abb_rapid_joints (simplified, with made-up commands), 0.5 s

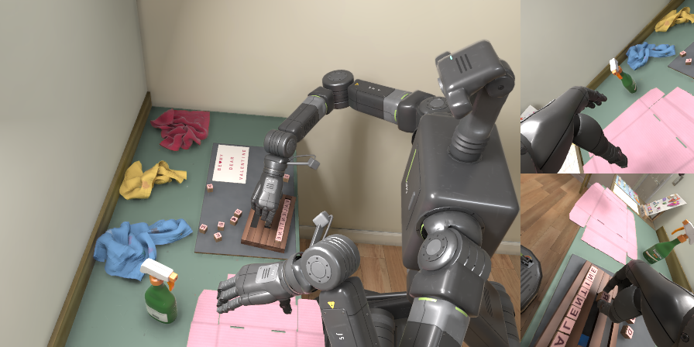R joints 77 39 -88 107 89 -50 -26, 411 -33 57, 1 1 -100, 3 100 1, 5, tips 16 33 124, 16 61 125, 7 45 63, -10 43 56, -22 42 51. L joints 36 68 6 132 73 -103 37, 377 350 276, 0 0 -100, -100 0 0, 96, tips 15 12 123, 21 -106 124, 4 -106 125, -13 -107 122, -28 -104 102. Torso joints 239. Base. Camera 337 762 1014, 10 -71 -70, -97 -22 8
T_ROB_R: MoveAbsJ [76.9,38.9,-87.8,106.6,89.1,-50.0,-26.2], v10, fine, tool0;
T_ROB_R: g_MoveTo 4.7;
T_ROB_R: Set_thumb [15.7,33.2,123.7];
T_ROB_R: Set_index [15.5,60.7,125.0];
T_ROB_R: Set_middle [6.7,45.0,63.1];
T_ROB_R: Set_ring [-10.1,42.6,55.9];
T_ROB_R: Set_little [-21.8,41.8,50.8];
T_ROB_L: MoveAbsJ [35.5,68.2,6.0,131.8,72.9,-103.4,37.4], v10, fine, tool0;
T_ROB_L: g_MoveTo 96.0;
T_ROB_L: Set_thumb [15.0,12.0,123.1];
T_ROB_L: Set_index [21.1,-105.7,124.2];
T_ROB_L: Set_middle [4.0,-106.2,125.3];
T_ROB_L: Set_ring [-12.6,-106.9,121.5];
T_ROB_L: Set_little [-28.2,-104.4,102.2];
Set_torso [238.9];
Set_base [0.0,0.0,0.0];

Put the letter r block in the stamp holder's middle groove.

T_ROB_R: MoveAbsJ [75.7,38.3,-88.3,105.6,88.1,-49.1,-26.8], v30, fine, tool0;
T_ROB_R: g_MoveTo 0.0;
T_ROB_R: Set_thumb [16.3,45.9,120.0];
T_ROB_R: Set_index [17.3,49.4,121.0];
T_ROB_R: Set_middle [6.6,45.1,63.1];
T_ROB_R: Set_ring [-10.5,42.1,55.7];
T_ROB_R: Set_little [-21.4,41.8,50.6];
Set_base [-0.1,-0.3,0.0];
